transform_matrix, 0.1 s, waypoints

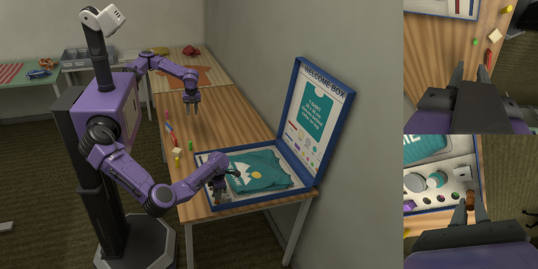R 495 -125 85, 0 0 -100, 24 -97 0, 21. L 372 321 261, 0 0 -100, -99 -16 0, 33. Base. Camera 428 -966 1056, 0 80 -59, 100 0 0
right matrix: 0.971 0.240 0.001 0.495 0.240 -0.971 -0.003 -0.125 0.000 0.003 -1.000 0.085; gripper: 0.021
left matrix: 0.164 -0.987 0.000 0.372 -0.986 -0.164 0.003 0.321 -0.003 0.000 -1.000 0.261; gripper: 0.033
base: 0.000 0.000 0.000

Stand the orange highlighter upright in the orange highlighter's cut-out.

right matrix: 0.972 0.235 0.003 0.495 0.235 -0.972 0.001 -0.125 0.003 0.000 -1.000 0.075; gripper: 0.019
left matrix: 0.164 -0.986 0.000 0.372 -0.986 -0.164 0.002 0.320 -0.002 -0.001 -1.000 0.261
base: 0.000 0.000 -0.001
